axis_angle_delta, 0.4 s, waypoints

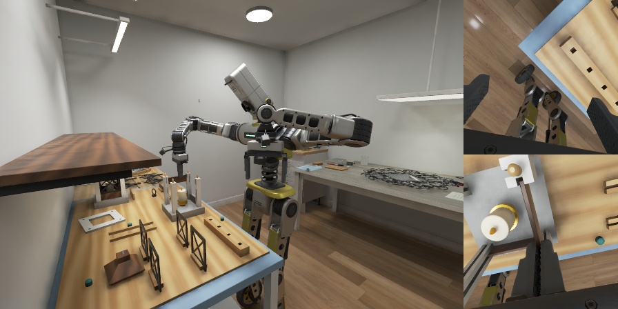R 427 -209 188, 0 0 -100, 0 -100 0, 3. L 327 351 291, 0 0 -100, 56 -83 0, 110. Base. Camera 790 860 486, -54 -83 -17, -84 55 -1

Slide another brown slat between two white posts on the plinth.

right position: 0.0 0.0 -7.1; rotation: 0.49 -0.86 0.14 0.2; gripper: 0.0
left position: 0.0 0.0 0.0
base: 0.0 0.0 0.0
